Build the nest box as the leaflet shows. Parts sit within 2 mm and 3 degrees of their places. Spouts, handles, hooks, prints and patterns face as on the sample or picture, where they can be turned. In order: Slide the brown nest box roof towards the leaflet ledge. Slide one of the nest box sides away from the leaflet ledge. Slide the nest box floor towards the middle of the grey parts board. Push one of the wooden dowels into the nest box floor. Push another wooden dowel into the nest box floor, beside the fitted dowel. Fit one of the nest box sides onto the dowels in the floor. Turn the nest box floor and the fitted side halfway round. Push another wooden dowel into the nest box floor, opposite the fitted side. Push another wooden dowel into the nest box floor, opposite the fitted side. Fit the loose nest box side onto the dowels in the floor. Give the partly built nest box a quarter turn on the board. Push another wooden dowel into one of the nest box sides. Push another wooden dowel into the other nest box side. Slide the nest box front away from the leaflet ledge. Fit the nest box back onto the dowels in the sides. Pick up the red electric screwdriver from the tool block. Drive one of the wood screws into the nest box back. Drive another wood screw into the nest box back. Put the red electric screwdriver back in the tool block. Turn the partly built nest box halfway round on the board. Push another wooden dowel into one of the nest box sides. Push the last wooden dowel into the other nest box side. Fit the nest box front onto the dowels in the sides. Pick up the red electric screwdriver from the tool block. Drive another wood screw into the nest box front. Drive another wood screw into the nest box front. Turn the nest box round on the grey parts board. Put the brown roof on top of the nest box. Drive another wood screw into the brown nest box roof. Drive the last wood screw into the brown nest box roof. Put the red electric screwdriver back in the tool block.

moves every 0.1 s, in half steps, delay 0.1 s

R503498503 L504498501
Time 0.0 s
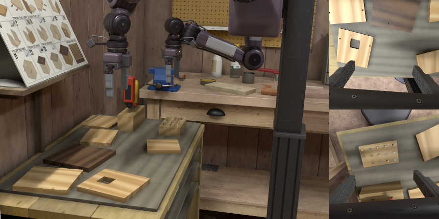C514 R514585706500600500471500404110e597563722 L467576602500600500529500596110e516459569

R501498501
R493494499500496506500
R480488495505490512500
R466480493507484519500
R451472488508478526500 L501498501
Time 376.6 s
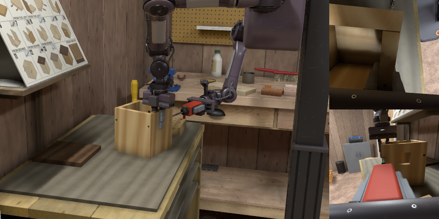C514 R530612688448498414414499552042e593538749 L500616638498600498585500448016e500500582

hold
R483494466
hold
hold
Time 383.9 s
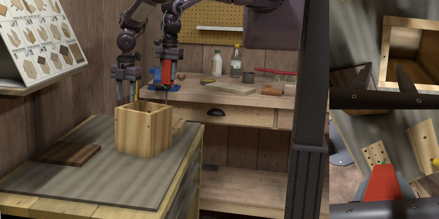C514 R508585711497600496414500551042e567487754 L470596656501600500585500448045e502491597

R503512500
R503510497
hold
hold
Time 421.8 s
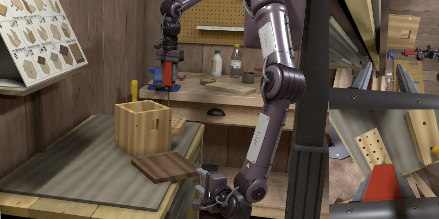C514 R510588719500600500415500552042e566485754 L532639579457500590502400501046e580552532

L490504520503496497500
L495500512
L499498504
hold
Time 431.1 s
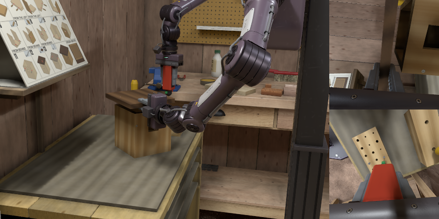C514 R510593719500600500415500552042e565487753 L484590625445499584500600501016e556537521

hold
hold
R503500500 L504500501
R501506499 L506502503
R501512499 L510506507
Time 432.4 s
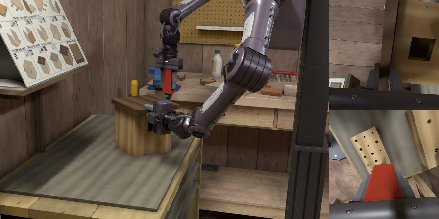C514 R510597719500600501415499552042e564489753 L489597629446499584500600501016e557542525

R504496501 Le492498500
R504484501
R504470498 L503496500503500500500
R504456498
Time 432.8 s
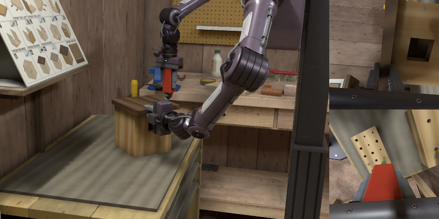C514 R510595719500600500415500552042e565489753 L489597629446500584500600500016e556542525

R504448498
R500442494
R494442489
R482440475e479468481
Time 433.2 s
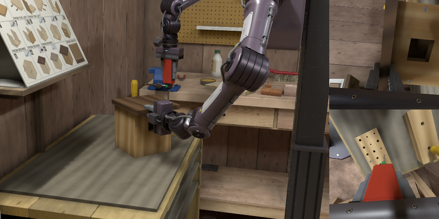C514 R509583718500600500415500552042e567484754 L489597629446500584500600500016e556542525

R467438459
R454434443
R451432432e443460446
R449434428e443452438
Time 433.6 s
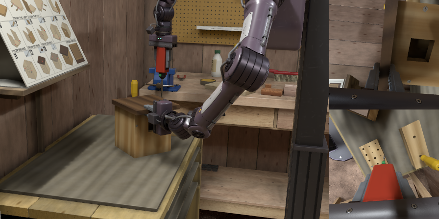C514 R501571709500600500415500552042e561478749 L489597629446500584500600500016e556542525

R452434427e448450432
R456434426e454450426
R458436424e458458424
R459440420500502500500e462458417
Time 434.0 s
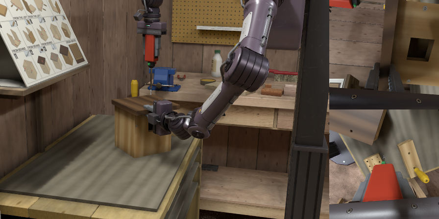C514 R490557693500600501415500552042e551467735 L489597629446500584500600501016e556542525

R462444417e466464413
R466452413e470470408
R470458408500500503500e472476405
R471468404e474486404
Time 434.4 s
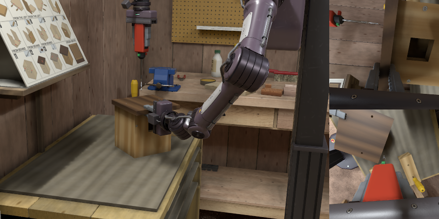C514 R481546673501600501415500553042e543459716 L489597629446500584500600501016e556542525

R472478402
R472490405
R475500411500498500500
R481512432
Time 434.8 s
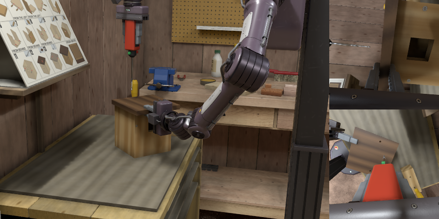C514 R474543652500600501415499553042e538458695 L489597629446500584500600501016e556542525

R488522454
R496522480
R503516500
R504506504
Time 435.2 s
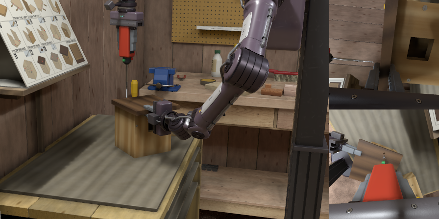C514 R471548642500600501415499552042e535463683 L489597629446500584500600501016e556542525

R506500503
hold
hold
hold
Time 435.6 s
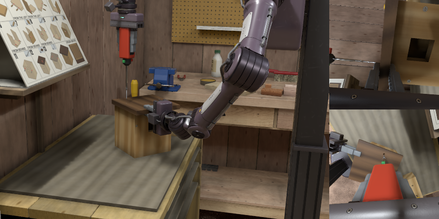C514 R471548643500600501415499552042e535464683 L489597629446500584500600501016e556542525

hold
R506496505
R506496508
hold
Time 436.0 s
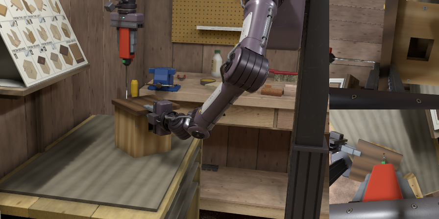C514 R471548643500600501415499552042e535464684 L489597629446500584500600500016e556542525

L503496503
hold
hold
L503496503
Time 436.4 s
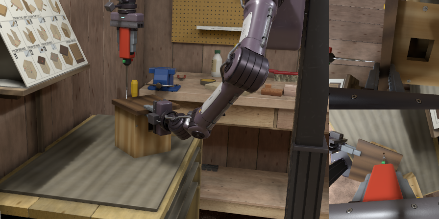C514 R471548643500600501415499552042e535464684 L489597629446500584500600501016e556542525

hold
L503498503501500501500
L503500503
L503500503
L503500503
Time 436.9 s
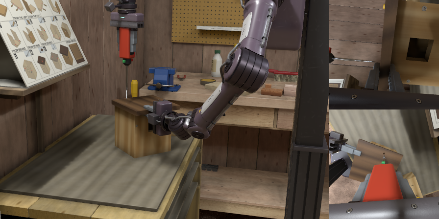C514 R471548643500600501415499552042e535464684 L489598629446500584500600500016e556542525

hold
L504498501
hold
hold
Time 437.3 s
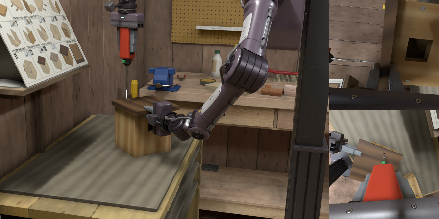C514 R471548643500600501415499552042e535464684 L489598629446500584500600500016e556543526

hold
hold
hold
L504498498
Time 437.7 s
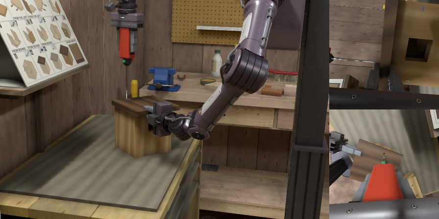C514 R471548643500600501415499552042e535464684 L489598629446499584500600501016e556543526

hold
hold
hold
R504500501
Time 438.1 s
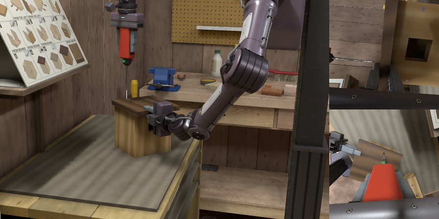C514 R471548643500600501415499552042e535464684 L489598629446499584500600501016e556543525

R504502501
R504506498
R504508498
R503508500
